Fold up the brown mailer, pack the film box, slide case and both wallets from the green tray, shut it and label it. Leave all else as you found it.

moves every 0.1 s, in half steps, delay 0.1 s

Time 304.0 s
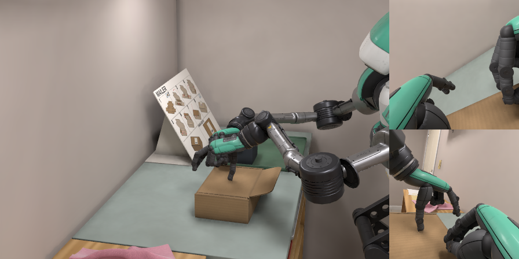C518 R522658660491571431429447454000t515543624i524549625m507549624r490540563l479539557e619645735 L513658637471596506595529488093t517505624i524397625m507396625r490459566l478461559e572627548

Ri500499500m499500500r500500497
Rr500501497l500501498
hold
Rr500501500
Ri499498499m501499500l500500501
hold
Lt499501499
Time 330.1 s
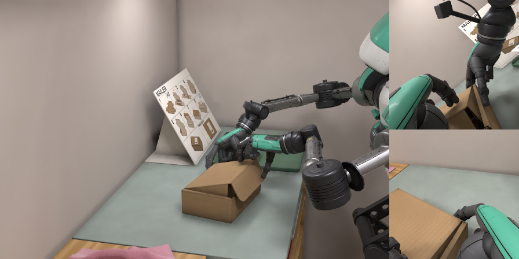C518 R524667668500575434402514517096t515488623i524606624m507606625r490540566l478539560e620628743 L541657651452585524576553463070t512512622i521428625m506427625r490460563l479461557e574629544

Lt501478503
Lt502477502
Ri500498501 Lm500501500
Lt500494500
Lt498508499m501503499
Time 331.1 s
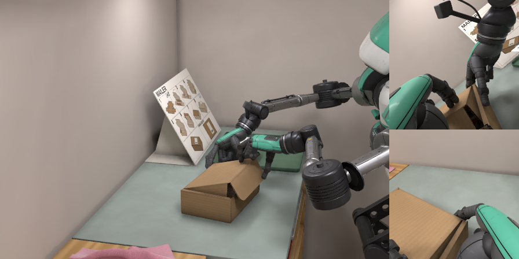C518 R524667668500575434402514517096t515488623i524606624m507606625r490540566l478539560e620628743 L541657651452585524576553463073t509516621i521428625m507430624r490460563l479461557e574629544

R500482500 Lt504487504
R498484498500504500500 Lt505483504
R501492492500514500500i500499500 Lt504481504
R506500489500522500500i500501500 Lt504480502m499500501
R507506491500518500500 Lt503480501
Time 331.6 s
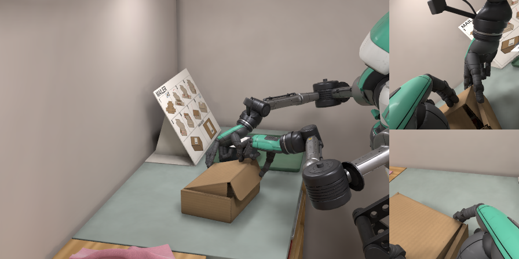C518 R524664667496575434404514523096t515488623i524603625m507606625r490540566l478539560e619627744 L541657651452585524576553463059t514502624i521427625m507428624r490460563l479461557e574629544

R505508495i500502499 Lt502487501m498500501
R502514498 Lt500498501
R502516498i499501500 L500500500t498511500m500502500
R502514498 L504494501t496520497m501503499e496492501
L508490501t495524494m501501499
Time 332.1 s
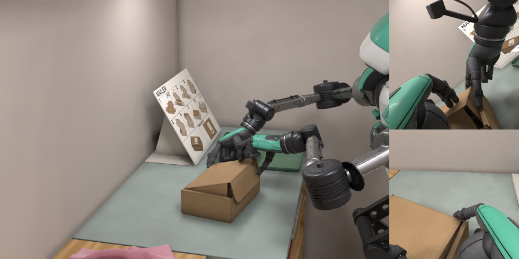C518 R525665666491575434405514528096t517487623i524606624m507606625r490540566l478539560e620628744 L541657651452585524576553463056t514498626i521427625m506429625r490460563l479461557e574629544

Rt497501500 L504486503t496520493m501499499
Rt495502500 L497486504t501502499
Ri500499500 L495486503t503489503m500499500
Rt494502500 L496486501t504484504
L492484503t503483504
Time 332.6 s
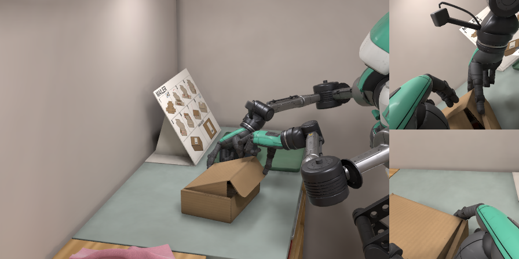C518 R525666666492575434405515528096t518487623i523606624m507606625r490540566l478539560e620629743 L541654652452585524576553463069t512512622i521427625m507428624r490460563l479461557e573628545

Rt494502501i500499501 L489484505498500498500t502481503
Rt494502500 L493490503t502480502
Rt493502500i500497501 L498494502
Rt493503500 Lt501495500
Lt499508500
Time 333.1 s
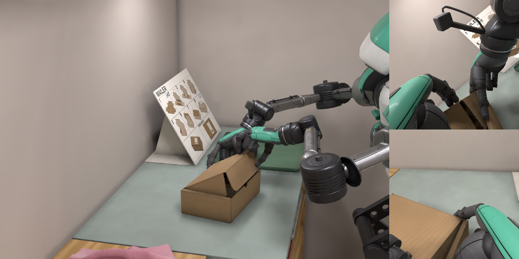C518 R525666666492575434405515528096t517487622i523606624m507607625r490540566l478539560e620629743 L540651652453585523577552463049t514491626i521427625m506428624r490460563l479461557e572626546

Rt493503500i500496501 Lt497519498i500501501m501502501
Rt492502500i500496502 Lt496524494i500501500
Rt491500499i500495502 Lt497517495m500501500
Rt490499498 Lt499501499m499500499
Rt490499498i500498500 Lt500493502i500499500
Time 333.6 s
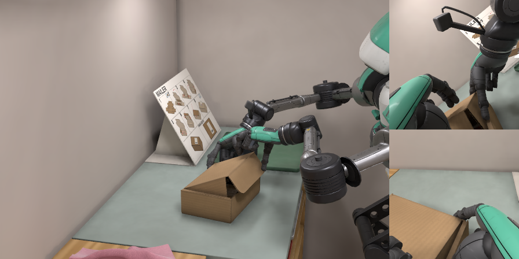C518 R525666666492575434405515529096t516486622i523605625m507607625r490540566l478539560e620629743 L540651652453585523577552463073t511516621i521428625m507429625r490460563l479461557e572626546

Rt491498498 Lt501486502m500499500
Rt491497498 Lt502482501
Rt490497498 Lt502482500
Lt502487500
Rt496501500i500500499 Lt500499501
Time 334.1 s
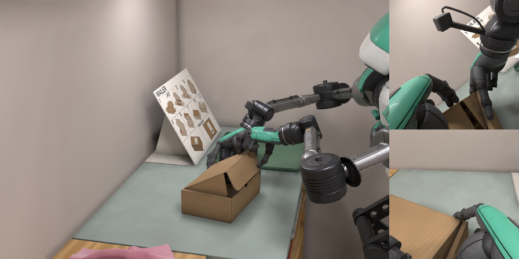C518 R524666667492575434405515529096t508481619i524604625m507607625r490540566l478539560e620629743 L540651652453585523577552463054t512496623i521427625m507428625r490460563l479461557e572626546

Rt500503501 Lt498509501
Rt507505503 Lt497516499
Rt506506503i499501499 Lt497513499
Rt506505503 Lt498509498
Rt507505503 Lt499501500
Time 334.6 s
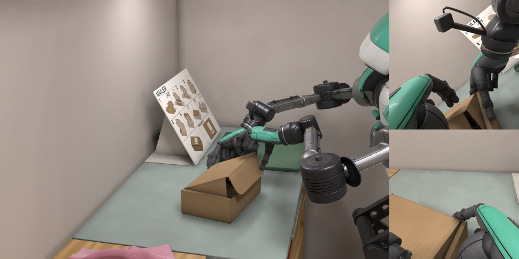C518 R525666666491575435405514528096t509484621i525604625m507607625r490540566l478539560e620629744 L540651652453585523577552463069t510511623i521427625m507428625r490460563l479461557e572626546

Rt507505503i498502499 Lt501491503
Rt508506502i498503499 Lt503482504
Rt509507502 Lt504480503
Rt508506502
Rt508504501
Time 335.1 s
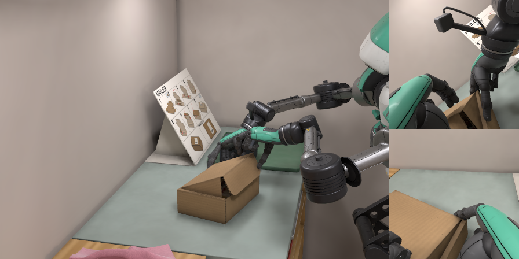C518 R525666666492575435405514528096t516488623i524608624m507607625r490540566l478539560e620629744 L540651652453585523577552463055t510497625i521427625m507428625r490460563l479461557e572626546

hold
Rt505504501
Rt505504502i499498501
Rt502504502
Rt501503501i499497501
R500500498t500503501
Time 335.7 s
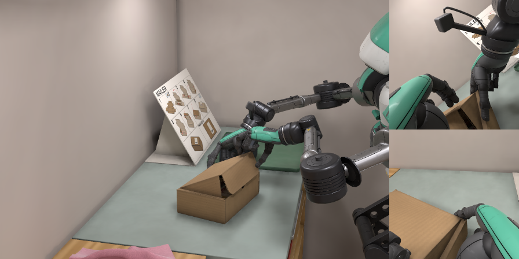C518 R525666666492575434405514528096t519489623i523607624m507607625r490540566l478539560e620629744 L540651652453585523577552463052t511494625i521427625m507428625r490460563l479461557e572626546

R500494498t500503501
R498488498500504500500t499502501i500497501
R497486495500510500500i500497501
R497490493500512500500t499500500
R499498496t498498499
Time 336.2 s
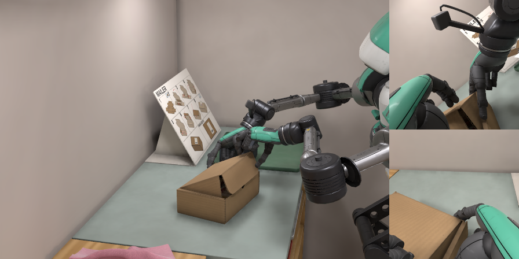C518 R525665666491575435406515530096t517491624i523606624m507607625r490540566l478539560e620629743 L540651652453585523577552463052t511494625i521427625m507428625r490460563l479461557e572626546

R502506498t498497499
R502512500i501498500
R502514500 L498500500500502500500
L492496501498508498500
L488492502499512494500
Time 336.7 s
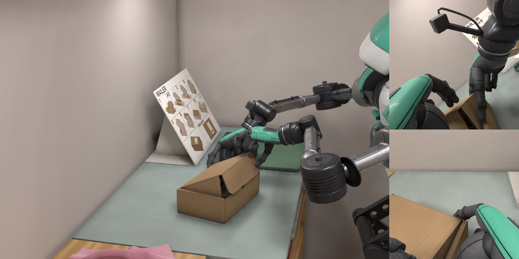C518 R524665666488575435407515534096t517487623i524605624m507607625r490540566l478539560e619629743 L540651652453585523577552462052t511494625i521427625m507428625r490460563l479461557e572626545

Rt496501500i500497501 L485494504497510492500
Ri499496501 L485498506495504491500
Rt495501500i499494502 L485500508493500491500
Ri499492502 L485500508494500489500
Rt495502500i499490503 L485502508494500489500e492484513
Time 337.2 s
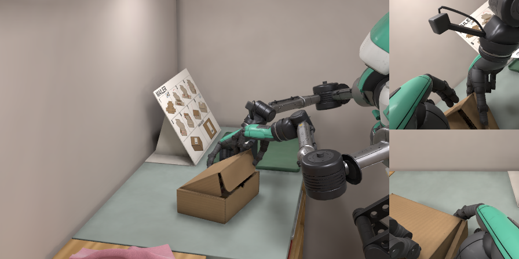C518 R524666666489575435407515534096t518487623i524605624m507607625r490540566l478539560e619629743 L537650653461589522578545456052t513495625i521427625m507428625r490460563l479461557e572623545

Rt494502500i499489503 L485504508494500487500e492484513
Ri499489503 L485508508494500487500
Rt496502501i499488503 L487508506494500489500
L491510505495500493500
Rt493503500 L496512501
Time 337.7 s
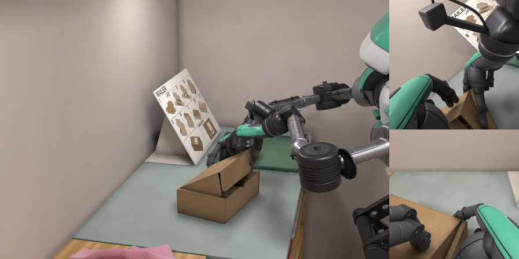C518 R524665666488575435407515534096t517486623i524602625m507607625r490540566l478539560e619629743 L534652655471594517582533454054t513496625i521427625m507428625r490460563l479461557e570620549

Ri498490502 L502514498502500502500
L505514495503500507500
Rt492504501 L507514495505500509500
Rt494504501 L507514495505500509500
Rt492504500 L507514497505500509500
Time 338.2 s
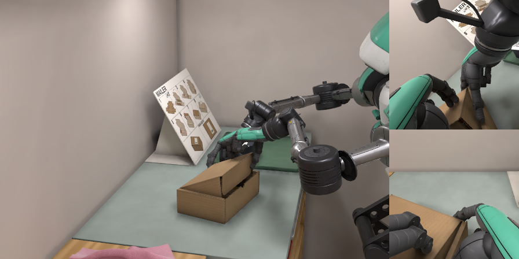C518 R524665666488575435407515534096t516487622i523602625m507607625r490540566l478539560e619629743 L535655654470594518581535454054t513497625i521427625m507428625r490460563l479461557e570622548

Rt493504500 L505512497505500507500
Rt493505500
Rt496505501
Rt498504501i500490502 L500500500500500502500
Rt495505501
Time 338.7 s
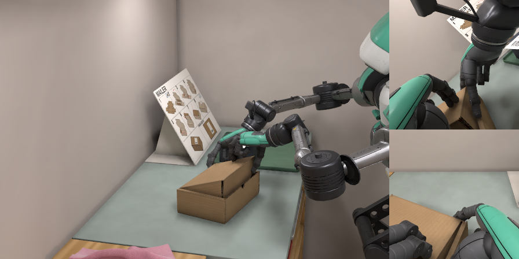C518 R524665666488575435407515534096t516487622i523602625m507607625r490540566l478539560e619629743 L536657654466592520580540455054t513496625i521427625m507428625r490460563l479461557e572625546

Rt500504501
R502502498t497505501
R502486502t501505501
R506466513t496505501e506478511
R523448540t497502501 L498500500
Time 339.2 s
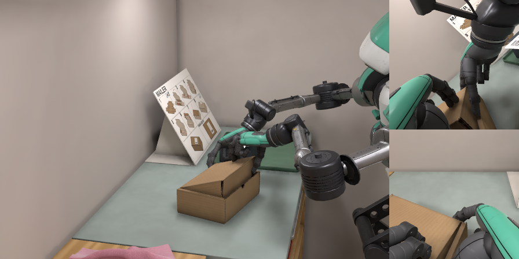C518 R524664666489575435407515534096t517491623i523600626m507607625r490540566l478539560e619629743 L536657654466592520580540455054t513497625i521427625m507428625r490460563l479461557e572625546

R536444560503498505500t498498500
R536456558509496509500t500497499i500506499 Lm500502499
R527470540514494518500t501497500i501512498 Lm500504499
R519482525519490523500i501511498 Lm500505498
R516486516523490525500i501506498 Lm500506498
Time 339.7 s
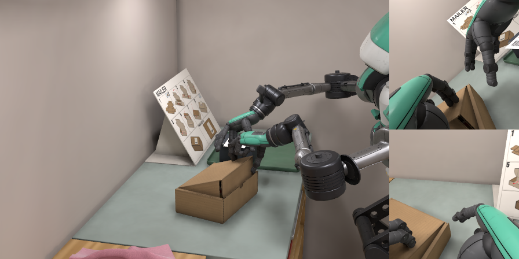C518 R531654678483578440405504532096t515488623i523602625m507607625r490540566l478539560e630621750 L536657654465592520580540455054t513496625i521427625m507427625r490460563l479461557e572625546

R516488514524490528500i500502499 Lm499507498
R516490514524490528500 Lm499507499
R516490514524488528500
R516490512522488527500 L500502500499500496500
R516490512522490527500 L502506498492500487500
